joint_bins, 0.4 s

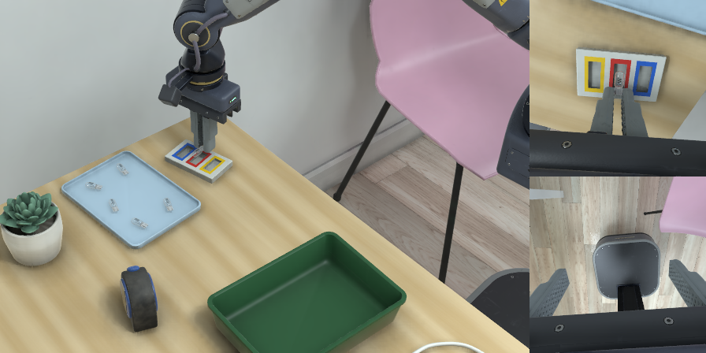R joints -28 38 16 81 -25 77 50, 444 33 273, 0 0 -100, 0 -100 0, 110. L joints 18 51 -25 70 3 51 64, 509 489 35, 0 -1 -100, 99 15 0, 8. Torso joints 534. Camera -303 1243 917, 51 -56 -65, -73 -68 2

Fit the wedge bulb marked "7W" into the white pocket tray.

128 128 128 128 128 128 128 255 129 132 129 128 129 124 128 14 128
